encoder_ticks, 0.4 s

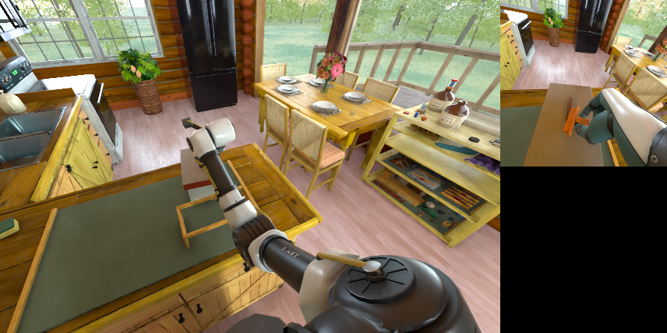R joints 42 5 83 -3 -81 45, 658 -275 1049, 26 31 -91, 77 -64 0, 3, tips 15 34 124, 16 59 126, 7 45 63, -10 42 56, -22 41 51. Torso joints 406. Base. Head -36 40. Camera 66 -53 1518, 61 -45 -65, -59 -81 1
2526,2106,2987,2019,1126,2561,3,15,34,124,16,59,126,7,45,63,-10,42,56,-22,41,51,406,0,0,2048,1636,2504

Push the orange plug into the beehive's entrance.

2519,2255,2995,2256,1121,2445,0,16,44,121,17,49,122,7,45,63,-10,42,56,-21,41,51,406,0,0,2048,1638,2504
